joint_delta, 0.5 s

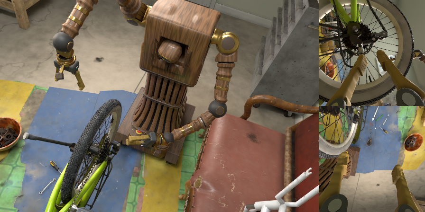R joints 145 9 -7 88 -4 -55 -9, 504 -340 814, 0 0 -100, 0 -100 0, 100. L joints 37 18 103 63 39 -42 105, 524 -33 579, 57 -78 26, 0 31 95, 24. Torso joints 165. Camera 1149 159 1648, -64 -10 -76, -33 93 15

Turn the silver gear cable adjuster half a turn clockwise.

R504499500493500489500500 L500507507519501514497500 T460
